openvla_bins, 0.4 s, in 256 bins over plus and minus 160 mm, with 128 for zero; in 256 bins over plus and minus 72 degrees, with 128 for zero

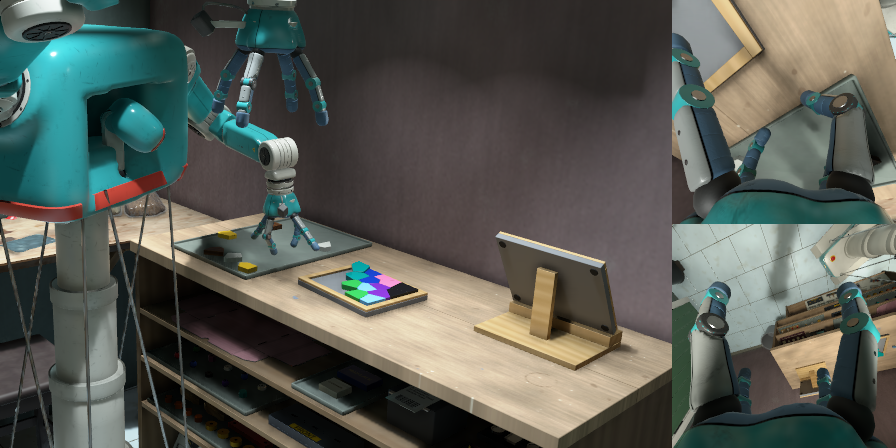R -85 -144 1084, -5 96 28, 36 -25 90, 126, tips 0 -73 123, 72 0 123, 0 72 123, -72 0 123. L -119 50 1949, 4 96 27, -63 24 -74, 50, tips 0 32 124, 96 0 108, 0 -32 123, -93 0 111. Base. Camera 676, 5 -96 -28

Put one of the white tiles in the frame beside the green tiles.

128 128 128 128 128 128 255 128 128 128 128 128 128 128 128 128 128 128 128 64 120 170 128 74 118 103 128 128 128 128 128 128 128 128 128 128 128 128 128 128 128
